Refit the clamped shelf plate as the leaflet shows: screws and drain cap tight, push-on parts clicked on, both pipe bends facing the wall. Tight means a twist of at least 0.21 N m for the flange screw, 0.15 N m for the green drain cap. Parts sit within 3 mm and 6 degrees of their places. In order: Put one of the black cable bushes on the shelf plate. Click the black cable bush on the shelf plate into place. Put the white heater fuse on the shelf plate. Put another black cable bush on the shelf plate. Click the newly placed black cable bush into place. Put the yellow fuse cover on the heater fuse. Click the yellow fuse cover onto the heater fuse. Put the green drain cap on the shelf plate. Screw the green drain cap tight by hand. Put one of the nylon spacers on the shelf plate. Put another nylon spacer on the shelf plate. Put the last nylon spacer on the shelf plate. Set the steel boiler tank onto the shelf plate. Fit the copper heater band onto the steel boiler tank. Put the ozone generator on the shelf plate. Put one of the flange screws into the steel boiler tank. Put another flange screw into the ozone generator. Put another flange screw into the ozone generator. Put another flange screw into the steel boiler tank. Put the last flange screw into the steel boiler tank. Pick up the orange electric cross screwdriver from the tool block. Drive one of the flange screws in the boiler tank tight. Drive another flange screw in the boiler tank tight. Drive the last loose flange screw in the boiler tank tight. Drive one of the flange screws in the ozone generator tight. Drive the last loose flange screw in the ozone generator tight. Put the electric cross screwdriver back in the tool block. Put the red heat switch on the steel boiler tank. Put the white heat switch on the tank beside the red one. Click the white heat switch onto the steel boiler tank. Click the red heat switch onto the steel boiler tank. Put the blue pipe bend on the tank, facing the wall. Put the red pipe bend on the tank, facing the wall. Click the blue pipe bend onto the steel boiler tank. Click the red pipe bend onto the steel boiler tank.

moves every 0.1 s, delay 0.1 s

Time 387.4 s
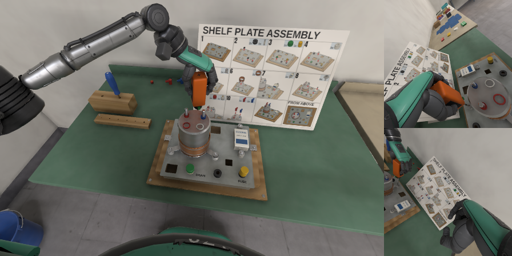C552 R593536319501600501478499598010t518529607i517565608m506544574r490540566l478539559e623546240 L501580352500600499401500489036t517481624i520429625m504430625r488434620l472412610e412547303 E508548

Lt498476494m500506499
L499506500
hold
L499507500
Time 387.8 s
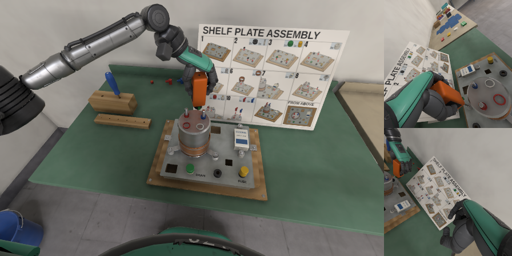C552 R593536319501600501478499598010t518529607i517565608m506544574r490540566l478539559e623546240 L501580352500600499401500489036t516481624i520429625m504429625r488434620l472412610e412547303 E508548

hold
hold
hold
hold
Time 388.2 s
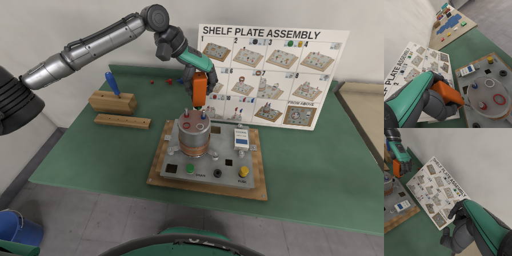C552 R593536319501600501478499598010t518529607i517565608m506544574r490540566l478539559e623546240 L501580352500600500401500489036t516481624i520429625m504429625r488434620l472412610e412547303 E508548

Lt497476494
hold
hold
L499507500
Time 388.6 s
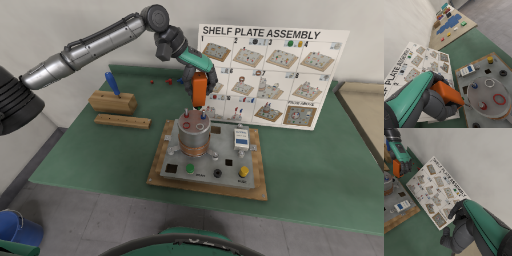C552 R593536319501600501478499598010t518529607i517565608m506544574r490540566l478539559e623546240 L501580352500600500401500489036t515480624i520429625m504429625r488433621l472412610e412547303 E508548

hold
hold
hold
hold
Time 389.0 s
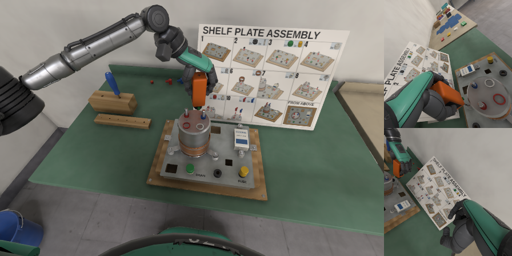C552 R593536319501600501478499598010t518529607i517565608m506544574r490540566l478539559e623546240 L501580352500600500401500489036t515480624i520429625m504429625r488433621l472412610e412547303 E508548

L500507500
hold
hold
L499507500t500477494
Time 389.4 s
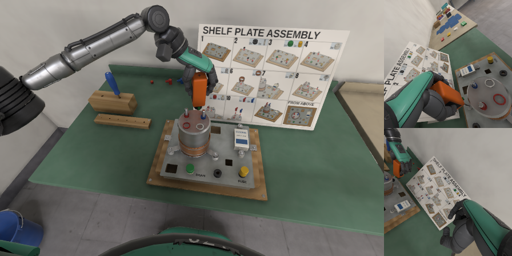C552 R593536319501600501478499598010t518529607i517565608m506544574r490540566l478539559e623546240 L501581352500600500401500489036t515480624i520429625m504429625r488433621l472412610e412547303 E508548

hold
hold
hold
L499507500
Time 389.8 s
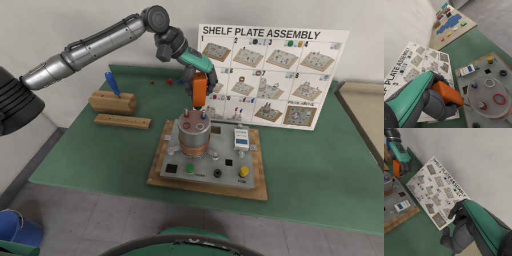C552 R593536319501600501478499598010t518529607i517565608m506544574r490540566l478539559e623546240 L501581352500600500401500489036t515481624i520429625m504429625r488433621l472412610e412547303 E508548

hold
hold
hold
hold
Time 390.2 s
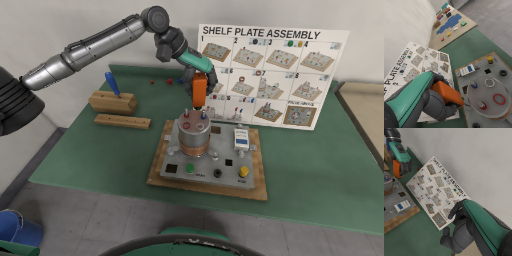C552 R593536319501600501478499598010t518529607i517565608m506544574r490540566l478539559e623546240 L501581352500600500401500489036t515481624i520429625m504429625r488433621l472412610e412547303 E508548

hold
Lt496477494i501513497m500506498
L500507499
Lt492477494i501514497
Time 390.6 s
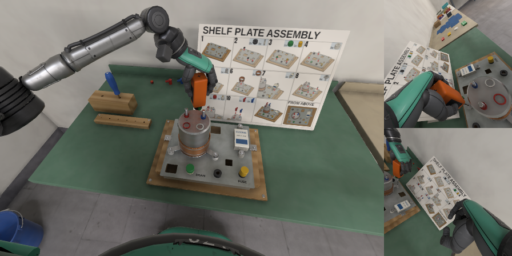C552 R593536319501600501478499598010t518529607i517565608m506544574r490540566l478539559e623546240 L501581352500600500401500488036t520480624i520428625m504430625r488435620l472412610e412547303 E508548

L500507499
Lt489476494
hold
Lt483476494m501502500r499498501
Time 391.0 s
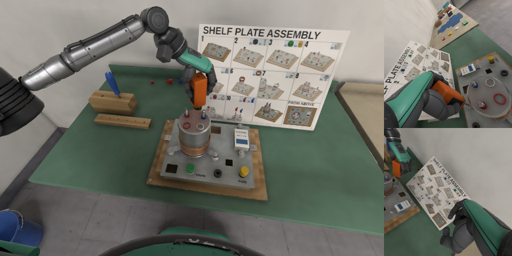C552 R593536319501600501478499598010t518529607i517565608m506544574r490540566l478539559e624546240 L501581353500600500401500487035t524480624i519428625m504433624r489437619l472412610e412547303 E508548

hold
hold
L501506499499497501500
L501505499500490501500
L501504499500487500500
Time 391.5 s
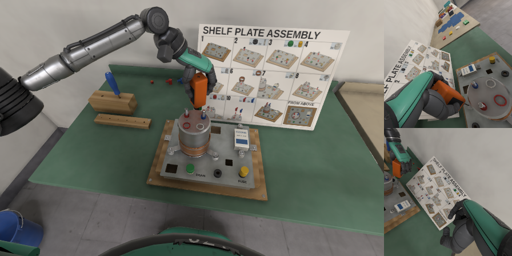C552 R593536319501600501478499598010t518529607i517565608m506544574r490540566l478539559e623546240 L501581353500600499401500483035t523480624i519428625m504432624r488435620l472412610e412547303 E508548

L502504499500486500500
L502504500499486500500
L501504500500486500500t489476493i502514497m500505498r500502500
L501503501500485501500
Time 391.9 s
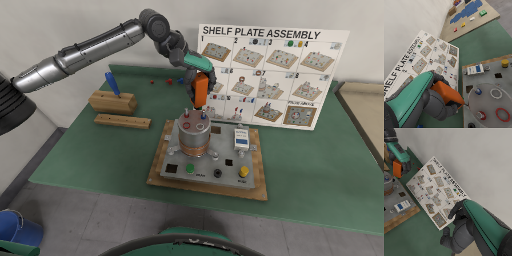C552 R593536319501600501478499598010t518529607i517565608m506544574r490540566l478539559e623546240 L501581352500600499408500462036t515480624i521428625m504430625r487433621l472412610e409547301 E508548

L501503501500486501500t493477494i501513498m500507498
L500503500499491500500t496477494i500511498r501505498
hold
L499501500t501477495
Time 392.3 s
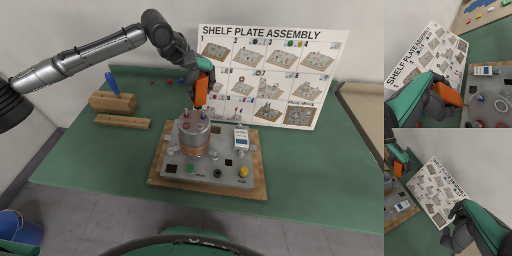C552 R593536319501600501478499598010t518529607i517565608m506544574r490540566l478539559e623546240 L501581353500600499417500445036t509481624i523430626m504429625r487431622l472412610e408546301 E508548

L500499499
L500491499t503477495r500505499
L500481499500501500500
L502469497501503500500e502486504
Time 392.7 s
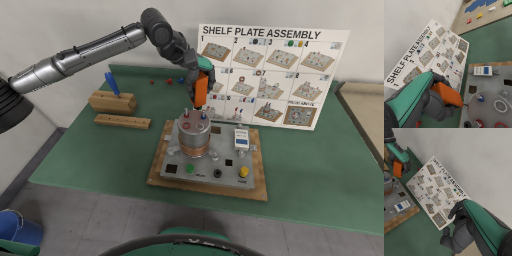C552 R593536319501600501478500598010t518529607i517565608m506544574r490540566l478539559e623546240 L501580352500600498417499445036t510481624i523430626m505429625r488430621l472412610e408546301 E508548

L503463492500505500500t504476495i499510498e503484505
L504455490500506500500e504482505
L505449489500507500500t505476494r500505498e508480506
L505445488499508500500e511478507
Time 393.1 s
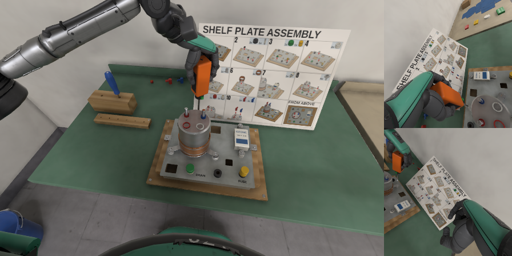C552 R593536319501600501478500598010t518529607i517565608m506544574r490540566l478539559e623546240 L503565350500600499414499450036t511481624i522429626m505428625r487431621l472412610e409539303 E508548

L506446485499509500500e512478507
L509453477499509500500e512481506
L513463467499509500500i499512497e510485504
L515485458499509500500e505494502
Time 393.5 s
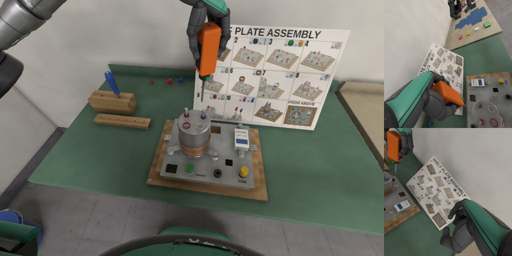C552 R593536319501600501478500598010t518529607i517565608m506544574r490540566l478539559e623546240 L506543343500600498408499461036t513480624i522429626m505428625r487432621l472412610e414531305 E508548

L516505454500510500500e502503501
L513528463499509500500e497515499
L509542475499509500500t503477494i500513497e496521498
L506551483499508500500e494525496
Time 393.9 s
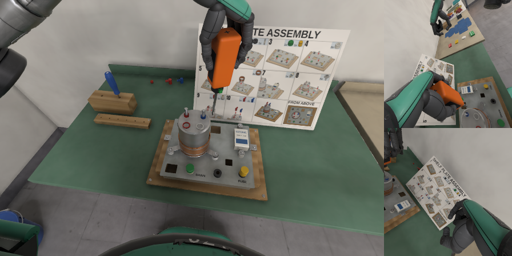C552 R593536319501600501478500598010t518529607i517565608m506544574r490540566l478539559e623546240 L512544326499600498403499474036t514480624i521429626m504429625r487432621l472412610e415532306 E508548

L505553485499508500500e494526495
L504547488499507500500e495523495
L503541489500506500500e496520495
L502530493500504500500e497514496
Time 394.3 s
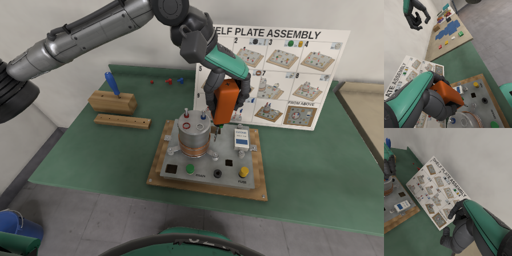C552 R593536319501600501478500598010t518529607i517565608m506544574r490540566l478539559e623546240 L515566319499600496401498485036t515480624i522429626m504429625r487433620l472412610e413542304 E508548

L501519497500502500500e498509497
L500509499500501500500e499504499
hold
L500499500
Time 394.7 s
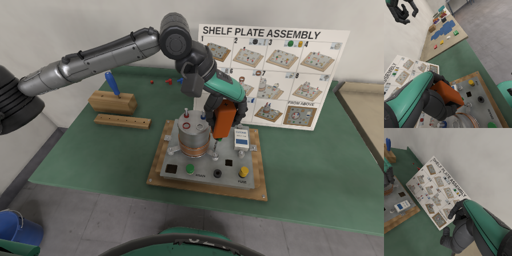C552 R593536319501600501478499598010t518529607i517565608m506544574r490540566l478539559e623546240 L515576318498600497401498490036t515480624i522429626m504429625r487433620l472412610e412547303 E508548

hold
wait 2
L502501499
L504503499
L505504500
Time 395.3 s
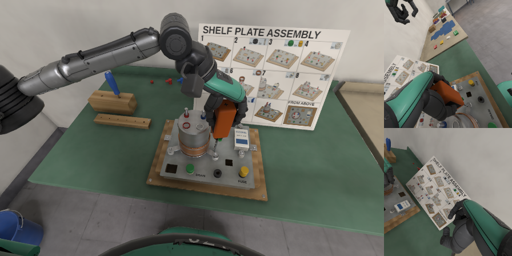C552 R593536319501600501478500598010t518529607i517565608m506544574r490540566l478539559e623546240 L515576318498600497401498490036t515480624i522429626m504429625r487433620l472412610e412547303 E508548

L503504500t503477494r501503500
L501504500
L500503500
L500501500
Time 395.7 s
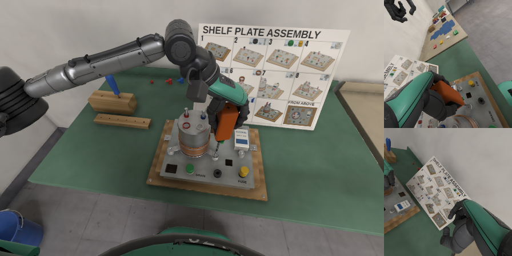C552 R593536319501600501478500598010t518529607i517565608m506544574r490540566l478539559e623546240 L517579318498600496401498490036t516480624i522428626m504429625r487433621l472412610e413548303 E508548

hold
hold
Li499513496r500504499
hold
L500501501
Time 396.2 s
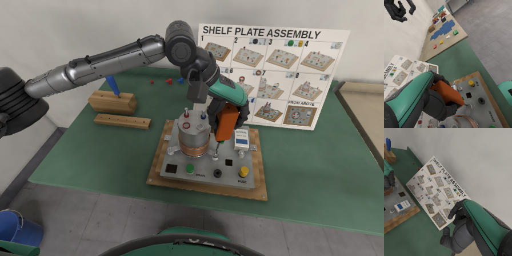C552 R593536319501600501478500598010t518529607i517565608m506544574r490540566l478539559e623546240 L517579318498600497401498490036t516480624i522428626m504429625r487433621l472412610e414548303 E508548

hold
L499501501
L498501500
L498501498
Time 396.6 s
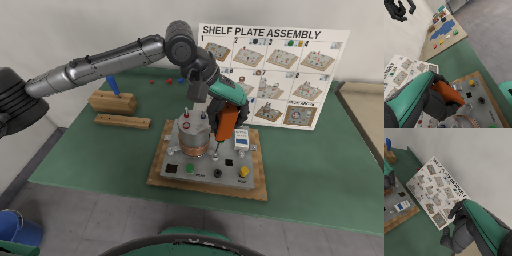C552 R593536319501600501478500598010t518529607i517565608m506544574r490540566l478539559e623546240 L517579318498600497401498490036t517480624i521428625m504429625r487434621l472412610e414548303 E508548

L499501497
L501501498t499477494i499514497
L502501499
L502500500
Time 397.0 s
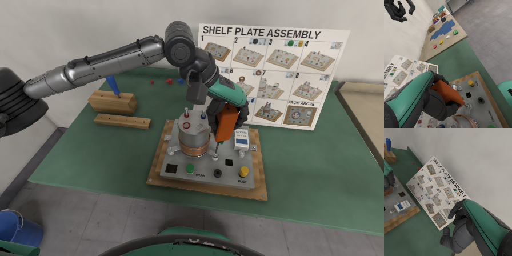C552 R593536319501600501478500598010t518529607i517565608m506544574r490540566l478539559e623546240 L517579317498600497401498490036t517480624i521428625m504429625r487434621l472412610e413548303 E508548

L502500501
L501500502
hold
L499499500
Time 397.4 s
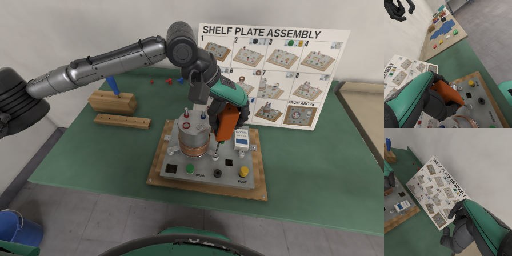C552 R593536319501600501478500598010t518529607i517565608m506544574r490540566l478539559e623546240 L517579318498600497401498490036t516480624i521428625m504429625r487434621l472412610e414548303 E508548

L499499499
L499499499
hold
Lt499477495i500514497r501504499
hold
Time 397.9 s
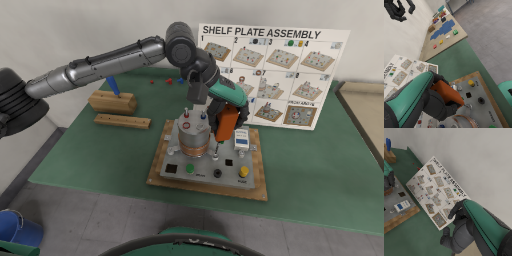C552 R593536319501600501478500598010t518529607i517565608m506544574r490540566l478539559e623546240 L517579318498600497401498490036t516480624i521428625m504429625r487434621l472412610e414548303 E508548

hold
hold
L500500500
L500502500
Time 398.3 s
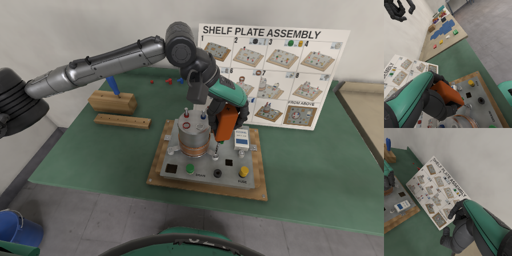C552 R593536319501600501478500598010t518529607i517565608m506544574r490540566l478539559e623546240 L517579318498600497401498490036t516481625i521429626m504429625r487434621l472412610e414548303 E508548

L500504500
L500505499
hold
L499505500
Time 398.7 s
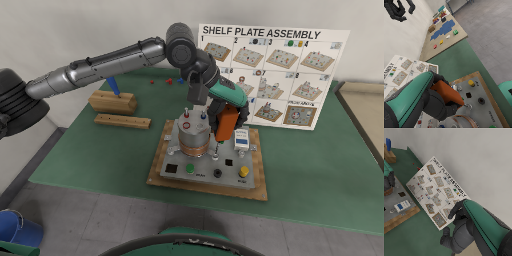C552 R593536319501600501478499598010t518529607i517565608m506544574r490540566l478539559e623546240 L517580318499600497401498490036t516481625i521429626m504429625r487434621l472412610e414548303 E508548

hold
hold
hold
L500505500
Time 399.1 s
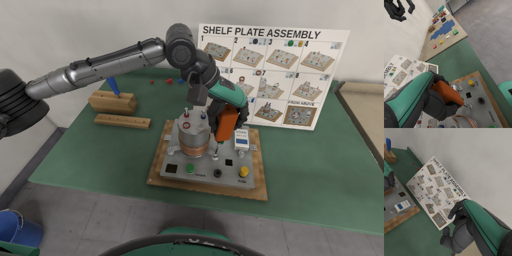C552 R593536319501600501478500598010t518529607i517565608m506544574r490540566l478539559e623546240 L517580318499600497401498490036t516481625i521429626m504429625r487434621l472412610e413548303 E508548

hold
Lt499476494m500505499
hold
L499505501
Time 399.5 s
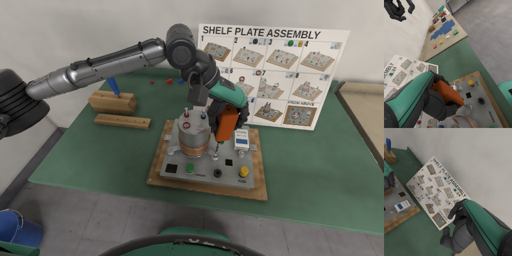C552 R593536319501600501478499598010t518529607i517565608m506544574r490540566l478539559e623546240 L517580318499600497401498490036t516480624i521429626m504429625r487434621l472412610e414548303 E508548

L499506500
hold
L499505500
hold
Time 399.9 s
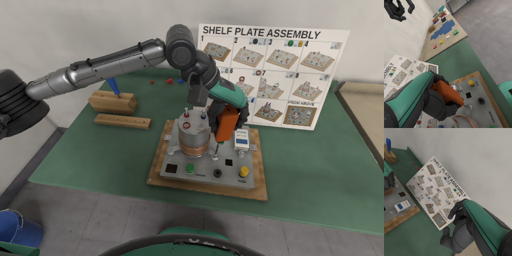C552 R593536319501600501478499598010t518529607i517565608m506544574r490540566l478539559e623546240 L517580318499600497401498490036t516480624i521429626m504429625r487434621l472412610e414549303 E508548

hold
hold
L499506500
hold
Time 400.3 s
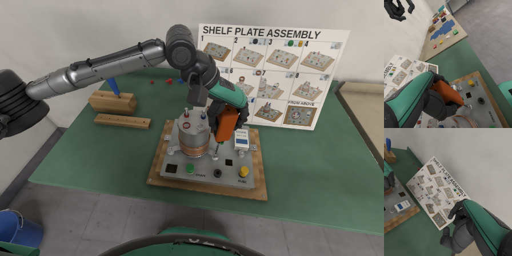C552 R593536319501600501478499598010t518529607i517565608m506544574r490540566l478539559e623546240 L517580318499600497401498490036t516480624i521429626m504429625r487434621l472412610e413549303 E508548

hold
L499505501
hold
hold
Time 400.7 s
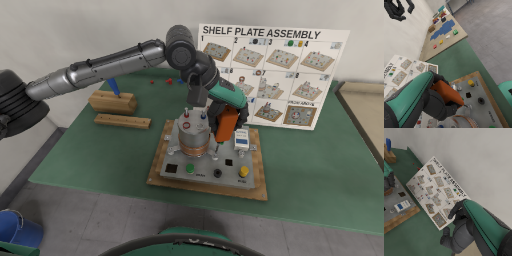C552 R593536319501600501478499598010t518529607i517565608m506544574r490540566l478539559e623546240 L517580318499600497401498490036t516480624i521429626m504429625r487434621l472412610e413549303 E508548

hold
L500505500
L500506500
hold
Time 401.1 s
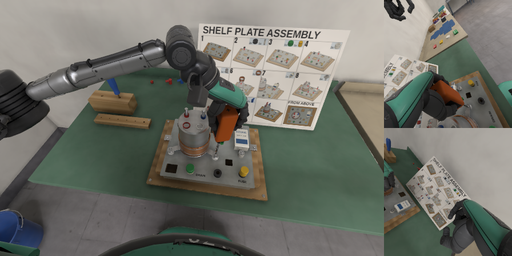C552 R593536319501600501478499598010t518529607i517565608m506544574r490540566l478539559e623546240 L517581318499600497401498490036t516480624i521429626m504429625r487434621l472412610e413549303 E508548

L499505500
hold
Lt498477494i500513497r501505498
L499505501
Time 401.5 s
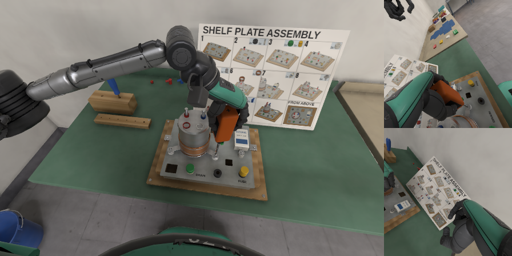C552 R593536319501600501478499598010t518529607i517565608m506544574r490540566l478539559e623546240 L517581318499600497401498490036t516480624i521429626m504429625r487434621l472412610e414549303 E508548

hold
L499505500r501504499
L499506500
hold
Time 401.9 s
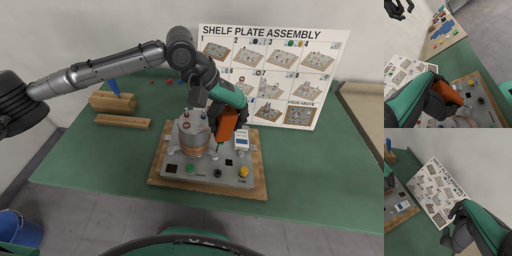C552 R593536319501600501478499598010t518529607i517565608m506544574r490540566l478539559e623546240 L517581318499600497401498490036t515481624i521429626m504429625r488434620l472412610e413549303 E508548

L499505501
hold
hold
L500505500t491477494i500515496
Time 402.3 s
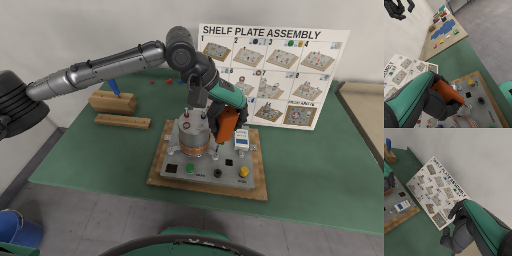C552 R593536319501600501478499598010t518529607i517565608m506544574r490540566l478539559e623546240 L517581318499600497401498489036t521480624i521428626m504431625r488437620l472412610e413549303 E508548

hold
Lt486476494m500501500r499498501
L501506499t483475493i503514497
hold
L501505499
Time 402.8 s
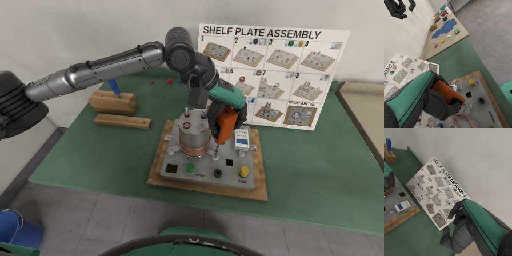C552 R593536319501600501478499598010t518529607i517565608m506544574r490540566l478539559e624546240 L517581318499600497401499487035t525481624i519428625m504433624r488436620l472412610e413549303 E508548

hold
hold
L501504499500496500500
L501503499500488500500
L501502500500485500500
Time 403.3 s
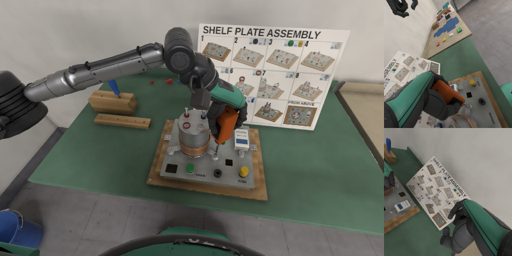C552 R593536319501600501478500598010t518529607i517565608m506544574r490540566l478539559e623546240 L517581318500600497402499480036t523480624i520428625m504432625r488436620l472412610e413549303 E508548

L502502501500484501500t485476493i502515497
L502502502500484501500
L501502502500483500500
L500502501500483500500t491477494i500514497m500505499r501504499
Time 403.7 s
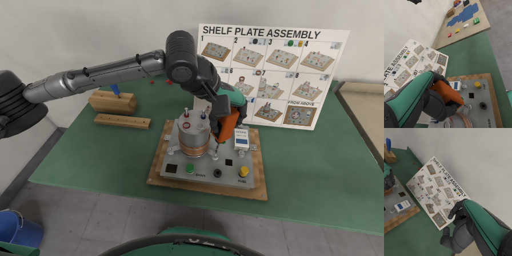C552 R593536319501600501478499598010t518529607i517565608m506544574r490540566l478539559e623546240 L517581318500600497410498456036t514480624i522428625m504429625r487432621l472412610e413549303 E508548

L500501501500484500500
L500501501500490500500t497478494i500511497m500507498
Lt501477495i500510498
L500500500
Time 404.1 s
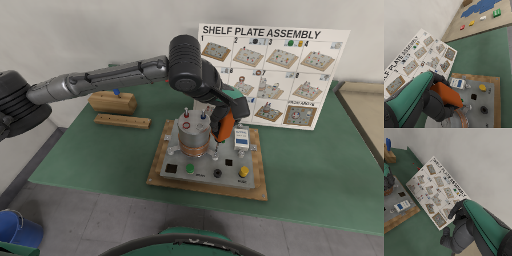C552 R593536319501600501478500598010t518529607i517565608m506544574r490540566l478539559e623546240 L517581319501600497420498440036t507481623i522431625m504429626r487430622l472412610e414549303 E508548

L500497499t504476495i500509498m500506498
L501490500t505476495
L503484500500501500500e503490504
L506485500500504500500t505476495i499509498
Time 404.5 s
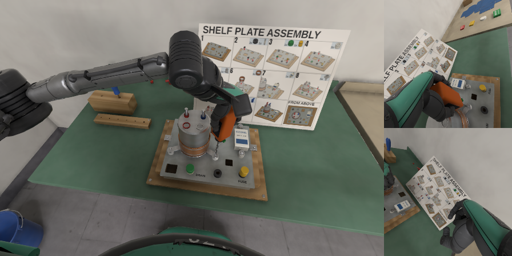C552 R593536319501600501478500598010t518529607i517565608m506544574r490540566l478539559e623546240 L518579318500600497420498440036t510481624i523430625m505429625r488431622l472412610e415549303 E508548

L511491500500508500500
L516495501500512499500
L520496501500515499500t504476494i499511497r500506498
L522496501500517499500
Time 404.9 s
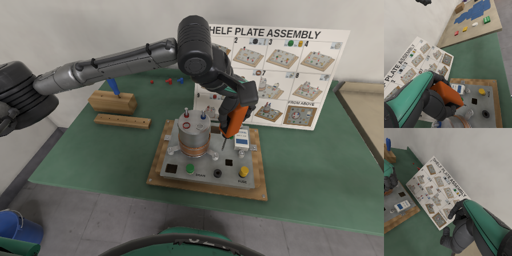C552 R593536319501600501478500598010t518529607i517565608m506544574r490540566l478539559e623546240 L523576319500600496413498452037t512481624i522429626m505429625r488431622l472412610e418546306 E508548

L523496501499517499500
L523496501499516499500
L522496500500516499500
L519497500500514499500
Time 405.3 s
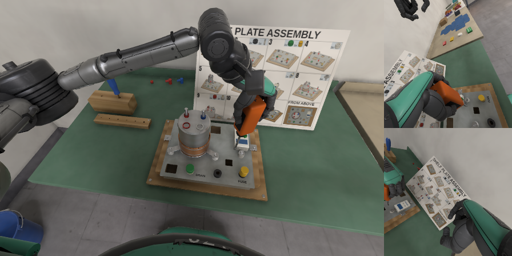C552 R593536319501600501478500598010t518529607i517565608m506544574r490540566l478539559e623546240 L533575319500600495403499474037t514480624i521428625m505429625r487432621l472412610e427547308 E508548

L516498501500512499500
L510502500500507499500
L505506500500503499500
L501505500
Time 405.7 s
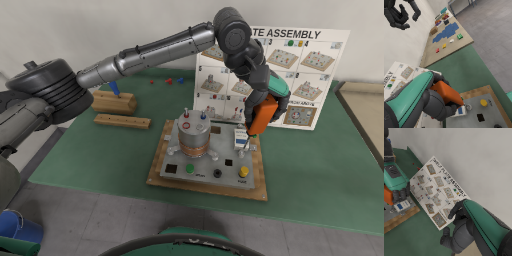C552 R593536319501600501478500598010t518529607i517565608m506544574r490540566l478539559e623546240 L538575320501600495401500489037t514480624i521428625m505429625r487432621l472412610e434547309 E508548

Lt503477494i500513497
hold
hold
L498502499
